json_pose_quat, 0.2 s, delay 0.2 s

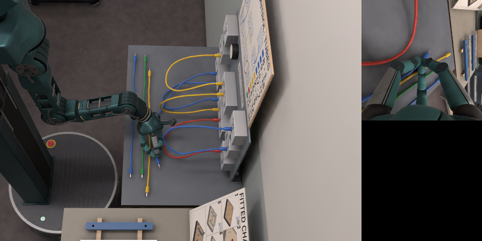R 447 -110 846, 21 -66 -72, -71 -61 35, 0, tips 0 -9 153, 2 1 152, -8 5 154. Base. Camera 426 -769 2428, 7 45 -89, 100 -3 6
{"arm": {"position": [0.447, -0.110, 0.846], "rotation": [0.290, 0.866, -0.335, 0.232], "gripper": 0.000, "thumb": [0.000, -0.009, 0.153], "index": [0.002, 0.001, 0.152], "middle": [-0.008, 0.005, 0.154]}, "base": [0.000, 0.000, 0.000]}

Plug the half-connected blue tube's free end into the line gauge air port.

{"arm": {"position": [0.423, -0.051, 0.910], "rotation": [0.264, 0.872, -0.339, 0.235], "gripper": 0.024, "thumb": [0.000, 0.015, 0.139], "index": [-0.022, -0.013, 0.132], "middle": [0.020, -0.012, 0.132]}}
